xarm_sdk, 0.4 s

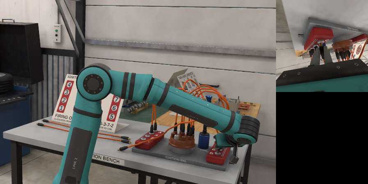R 483 -457 92, 63 51 -58, -63 77 0, 14. Base. Camera -795 -722 539, 87 45 -18, 46 -88 5
arm.set_servo_cartesian([482.8, -456.5, 91.8, -179.7, 54.3, -140.5])
arm.set_gripper_position(106)
base.move(0.0, 0.0, 0.0)

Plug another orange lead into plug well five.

arm.set_servo_cartesian([482.4, -456.4, 71.1, -179.9, 54.3, -140.6])
arm.set_gripper_position(0)
base.move(0.0, -0.1, 0.0)
